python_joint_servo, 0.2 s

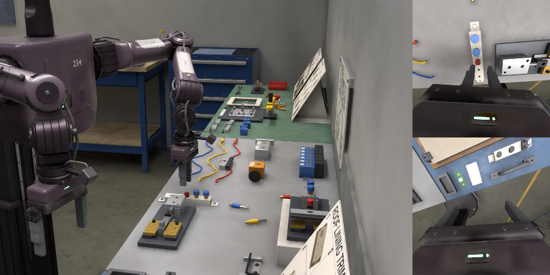R joints -22 121 14 124 -65 18 138, 384 -342 211, 0 0 -100, 0 -100 0, 110. L joints 100 70 -123 128 -69 -11 -30, 335 271 85, 0 -1 -100, 8 -100 1, 28. Torso joints 810. Base. Camera 1018 -998 694, -41 86 -31, 90 43 -1
right.servo_j([-0.386, 2.115, 0.251, 2.157, -1.130, 0.312, 2.402])
right.gripper.move(0.110)
left.servo_j([1.744, 1.214, -2.140, 2.233, -1.199, -0.199, -0.527])
left.gripper.move(0.028)
torso.move(0.810)
base.move(0.000, 0.000, 0.000)

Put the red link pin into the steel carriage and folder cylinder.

right.servo_j([-0.387, 2.116, 0.252, 2.155, -1.130, 0.313, 2.402])
left.servo_j([1.701, 1.234, -2.149, 2.200, -1.162, -0.227, -0.442])
